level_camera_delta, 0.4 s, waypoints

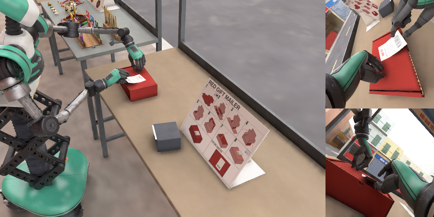R -201 1003 1584, 72 53 45, 44 -85 29, 11, tips 15 28 125, 15 65 126, 7 43 74, -10 41 66, -21 39 60. L -161 1020 1709, 3 100 1, -68 1 73, 8, tips 15 -35 124, 21 -58 125, 4 -58 125, -12 -59 122, -28 -61 109. Base. Camera 1111, 0 61 79, 100 0 0

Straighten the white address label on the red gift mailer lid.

R497506499500500500491t500506500i501493500m500500501r500499500l500500499 L500502500500500500501t500500501i500499500m500500499 B500500500
